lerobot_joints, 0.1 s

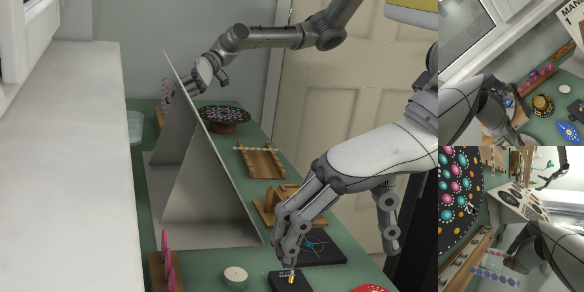R joints -4 46 -15 109 85 -32 -115, 564 -319 110, 85 8 -53, -6 100 4, 0, tips 17 40 134, 18 60 136, 7 49 68, -11 46 60. L joints -15 41 9 131 36 -76 16, 434 468 198, 0 0 -100, -100 0 0, 104, tips 9 10 133, 25 -112 135, 6 -113 135, -11 -113 131. Torso joints 845. Base. Camera 647 840 463, -18 -91 -38, -98 16 9
{"right_j1.pos": -4.1, "right_j2.pos": 45.7, "right_j3.pos": -15.2, "right_j4.pos": 109.3, "right_j5.pos": 85.2, "right_j6.pos": -31.7, "right_j7.pos": -115.4, "right_grip.pos": 0, "right_thumb_x.pos": 16.8, "right_thumb_y.pos": 40.0, "right_thumb_z.pos": 134.0, "right_index_x.pos": 17.7, "right_index_y.pos": 60.0, "right_index_z.pos": 135.9, "right_middle_x.pos": 6.8, "right_middle_y.pos": 49.0, "right_middle_z.pos": 67.7, "right_ring_x.pos": -10.6, "right_ring_y.pos": 46.0, "right_ring_z.pos": 59.9, "left_j1.pos": -15.3, "left_j2.pos": 40.8, "left_j3.pos": 9.4, "left_j4.pos": 131.2, "left_j5.pos": 36.0, "left_j6.pos": -76.1, "left_j7.pos": 16.3, "left_grip.pos": 100, "left_thumb_x.pos": 8.8, "left_thumb_y.pos": 9.9, "left_thumb_z.pos": 133.1, "left_index_x.pos": 24.9, "left_index_y.pos": -112.5, "left_index_z.pos": 134.8, "left_middle_x.pos": 6.5, "left_middle_y.pos": -112.5, "left_middle_z.pos": 135.3, "left_ring_x.pos": -11.4, "left_ring_y.pos": -113.3, "left_ring_z.pos": 131.3, "t1.pos": 844.6, "forward.pos": 0.0, "left.pos": 0.0, "turn_left.pos": 0.0}

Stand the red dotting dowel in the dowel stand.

{"right_j1.pos": -3.9, "right_j2.pos": 44.9, "right_j3.pos": -15.6, "right_j4.pos": 107.3, "right_j5.pos": 86.8, "right_j6.pos": -31.7, "right_j7.pos": -118.3, "right_grip.pos": 0, "right_thumb_x.pos": 19.3, "right_thumb_y.pos": 49.2, "right_thumb_z.pos": 131.0, "right_index_x.pos": 19.3, "right_index_y.pos": 49.3, "right_index_z.pos": 132.3, "right_middle_x.pos": 6.8, "right_middle_y.pos": 49.0, "right_middle_z.pos": 67.6, "right_ring_x.pos": -10.6, "right_ring_y.pos": 45.3, "right_ring_z.pos": 60.7, "left_j1.pos": -15.3, "left_j2.pos": 40.8, "left_j3.pos": 9.4, "left_j4.pos": 131.2, "left_j5.pos": 36.0, "left_j6.pos": -76.1, "left_j7.pos": 16.3, "left_grip.pos": 100, "left_thumb_x.pos": 8.8, "left_thumb_y.pos": 9.9, "left_thumb_z.pos": 133.1, "left_index_x.pos": 24.9, "left_index_y.pos": -112.5, "left_index_z.pos": 134.8, "left_middle_x.pos": 6.5, "left_middle_y.pos": -112.5, "left_middle_z.pos": 135.3, "left_ring_x.pos": -11.4, "left_ring_y.pos": -113.3, "left_ring_z.pos": 131.3, "t1.pos": 844.6, "forward.pos": 0.0, "left.pos": 0.1, "turn_left.pos": 0.0}
